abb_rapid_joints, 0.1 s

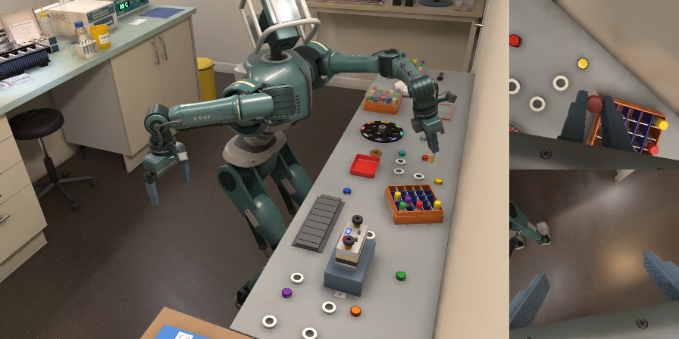R joints 121 27 69 109 62 87 40, 57 -589 192, 0 0 -100, 0 -100 0, 110. L joints 100 2 -87 60 78 -99 95, 578 18 162, 25 20 -95, 62 -78 0, 17. Torso joints 340. Base. Camera 847 -1288 915, -49 68 -55, 83 56 -5
T_ROB_R: MoveAbsJ [120.8,26.7,68.8,109.5,62.4,86.5,39.5], vmax, fine, tool0;
T_ROB_R: g_MoveTo 110.0;
T_ROB_L: MoveAbsJ [99.7,2.1,-87.4,60.3,78.4,-99.5,94.8], vmax, fine, tool0;
T_ROB_L: g_MoveTo 17.0;
Set_torso [340.2];
Set_base [0.0,0.0,0.0];

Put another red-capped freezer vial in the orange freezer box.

T_ROB_R: MoveAbsJ [120.8,26.7,68.7,109.5,62.4,86.5,39.5], vmax, fine, tool0;
T_ROB_L: MoveAbsJ [99.8,2.2,-87.4,60.5,78.4,-99.5,94.8], vmax, fine, tool0;
T_ROB_L: g_MoveTo 12.4;
Set_base [-0.1,-29.6,-1.6];
